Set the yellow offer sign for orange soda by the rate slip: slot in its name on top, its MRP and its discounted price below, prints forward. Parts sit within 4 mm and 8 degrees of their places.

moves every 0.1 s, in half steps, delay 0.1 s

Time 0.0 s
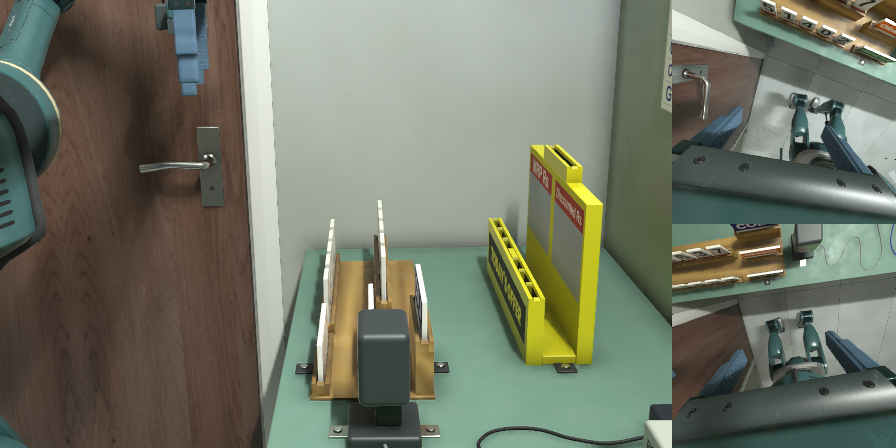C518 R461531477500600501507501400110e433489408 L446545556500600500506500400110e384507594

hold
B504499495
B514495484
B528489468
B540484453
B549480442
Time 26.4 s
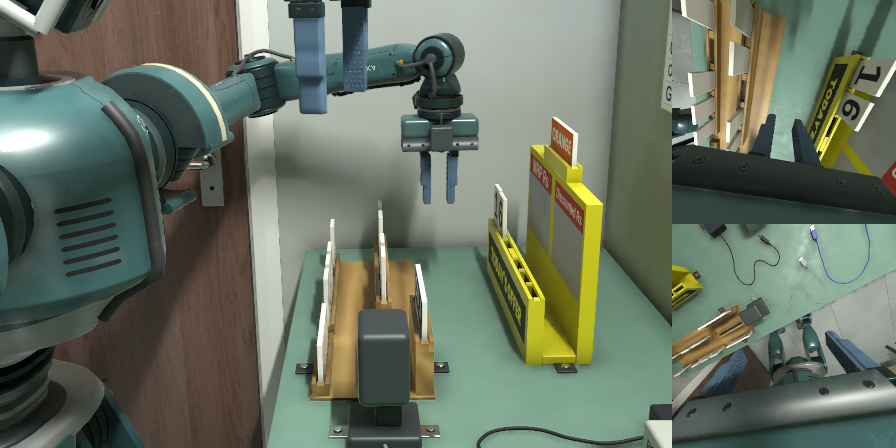C518 R499531423500600501470501405110e449489369 L532591547500600501600500495024e461542578

L393518467
L395516467
L399520467e417466493
L405526469
L425536477
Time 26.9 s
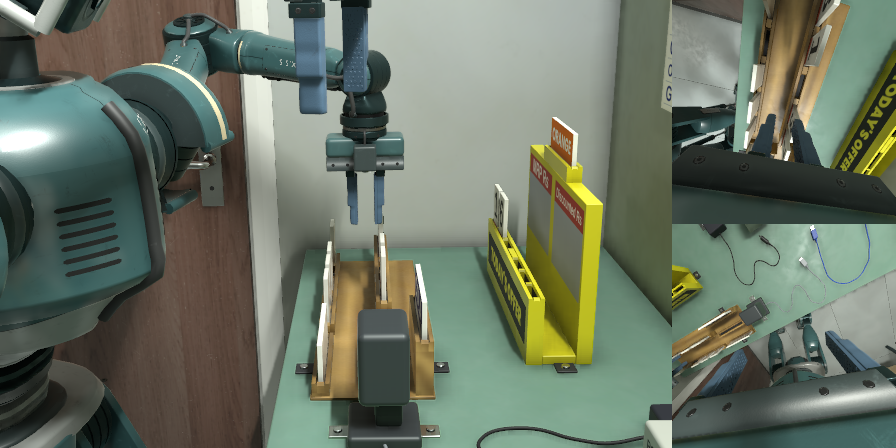C518 R499531423500600501470501405110e449489369 L504596539500600501600500495024e438530577

L451546484
L474550490
L488548498
L496538500
L500520500
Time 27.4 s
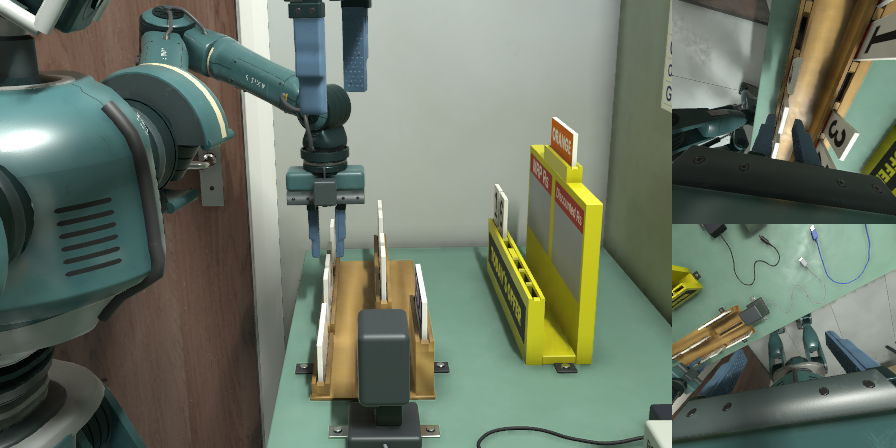C518 R499531423500600501470501405110e449489369 L494608536499600500600501495024e436528576

L500508500
hold
hold
hold
L502498501500500500476
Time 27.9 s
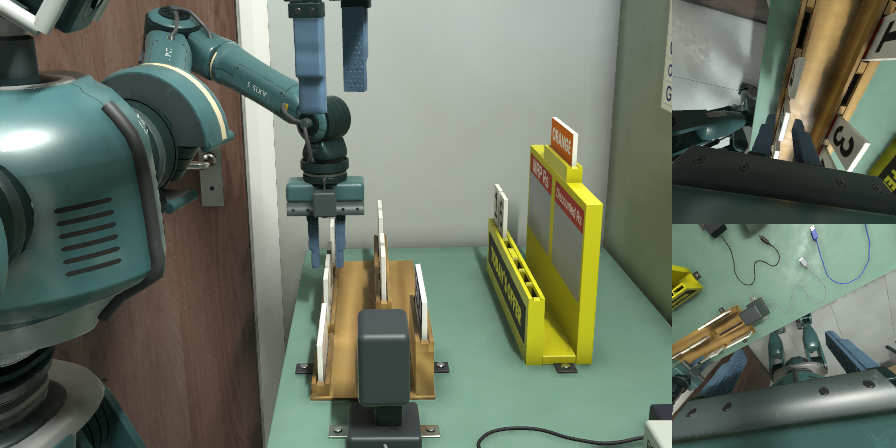C518 R499531423500600501470501405110e449489369 L494610536499600500600501495024e436528576

hold
L500500500
hold
hold
hold
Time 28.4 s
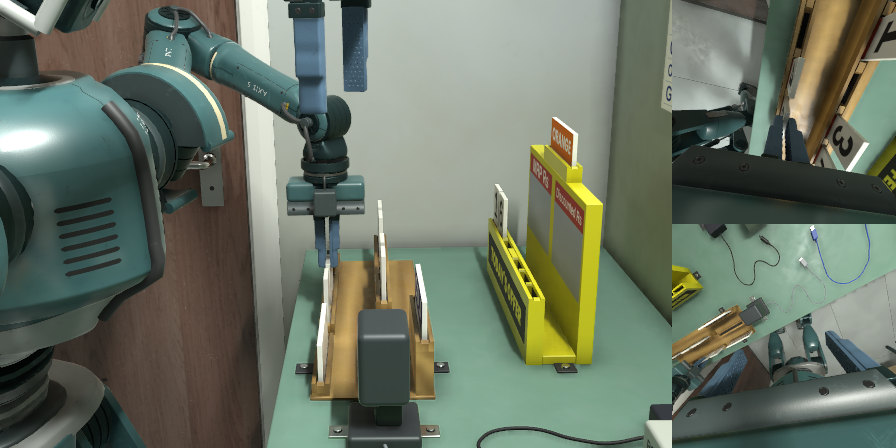C518 R499531423500600501470501405110e449489369 L494609536499600500600500495006e436528576

L500498500
L500482500
L500458500
L498434499
L501420498e475502497
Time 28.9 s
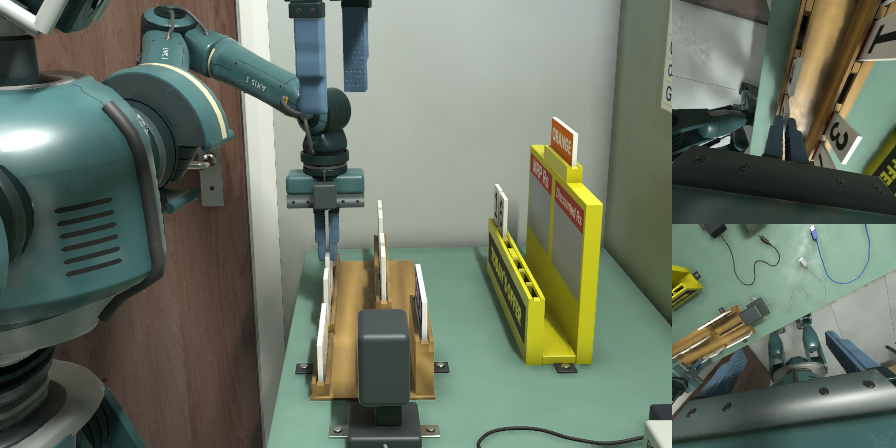C518 R499531423500600501470501405110e449489369 L494605536500600500600500495005e434527575

L506414500e487506500
L515414501
L537426505
L565442509498500499500
L589468514499500497500
